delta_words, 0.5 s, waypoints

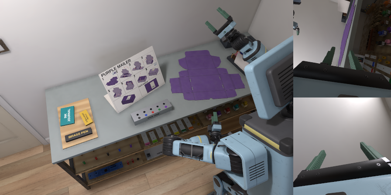R 351 677 1052, -70 -43 56, 29 -90 -33, 110. L 395 1155 689, 12 0 99, 0 100 0, 44. Base. Camera 1184, -3 81 59, 100 4 0

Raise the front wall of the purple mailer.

R right 23 down 88 away 63 tipnear 33 cw 7 tipleft 10 L right 0 B500500500
